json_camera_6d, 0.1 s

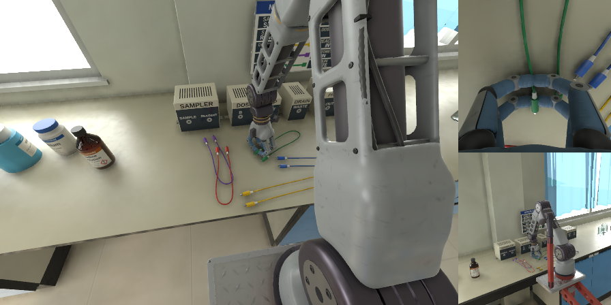R 135 -5 722, 13 73 67, 61 48 -63, 0, tips 19 -6 130, 18 4 129, -18 11 128, -18 -12 128. Base. Head -9 49. Camera 538, 0 -66 -75
{"arm": {"position": [0.135, -0.005, 0.722], "rotation": [0.783, -0.491, 0.383, 0.609, 0.476, -0.635], "gripper": 0.000, "thumb": [0.019, -0.006, 0.130], "index": [0.018, 0.004, 0.129], "middle": [-0.018, 0.011, 0.128], "ring": [-0.018, -0.012, 0.128]}, "base": [0.000, 0.000, 0.000], "head": [-0.151, 0.850]}

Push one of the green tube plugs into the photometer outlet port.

{"arm": {"position": [0.135, -0.003, 0.722], "rotation": [0.781, -0.494, 0.382, 0.609, 0.470, -0.639], "gripper": 0.000, "thumb": [0.019, 0.017, 0.109], "index": [0.018, -0.028, 0.097], "middle": [-0.018, -0.021, 0.100], "ring": [-0.018, 0.021, 0.101]}, "base": [0.000, 0.000, 0.000], "head": [-0.152, 0.850]}
